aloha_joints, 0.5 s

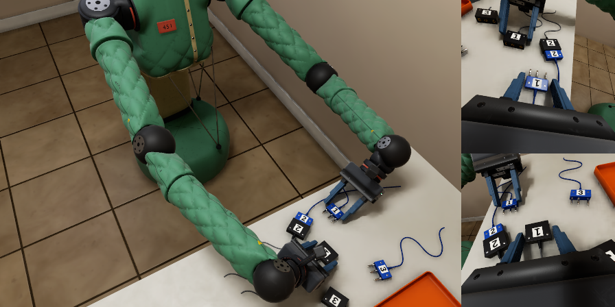R joints 77 10 -39 28 -84 92 -82, 1095 -102 19, -7 82 -56, 100 8 0, 57. L joints 64 16 -38 63 -90 81 -55, 1015 19 20, 5 -81 -58, -100 -6 0, 52. Torso joints 445. Camera 1292 -493 915, -52 33 -79, 54 84 -1
[1.119, 0.277, -0.658, 1.100, -1.575, 1.421, -0.965, 0.47, 1.346, 0.179, -0.673, 0.489, -1.468, 1.605, -1.429, 0.52, 0.445]

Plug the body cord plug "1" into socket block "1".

[1.119, 0.276, -0.659, 1.097, -1.575, 1.420, -0.967, 0.11, 1.349, 0.174, -0.676, 0.479, -1.470, 1.606, -1.433, 0.16, 0.445]
